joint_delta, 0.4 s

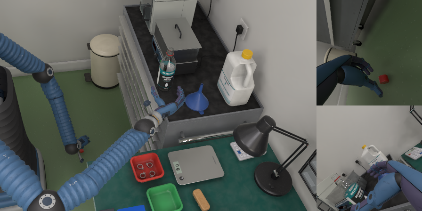R joints 84 59 -82 98 -120 -4 -69, 876 -224 974, 23 97 0, 97 -23 0, 100, tips 15 -16 141, 23 99 143, 6 99 142, -10 100 137. L joints 48 10 -118 52 21 -77 121, 522 172 68, -14 38 -91, -82 -56 -10, 56, tips 15 -6 144, 23 -77 142, 6 -77 142, -10 -78 138. Torso joints 235. Camera 411 -1234 2100, 27 61 -74, 95 -28 12

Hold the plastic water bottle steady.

R499500500500500500500499t500500501i500500500m500500500r500500500 L485518491534364511422501t500501500i500500500m500499500r500500500
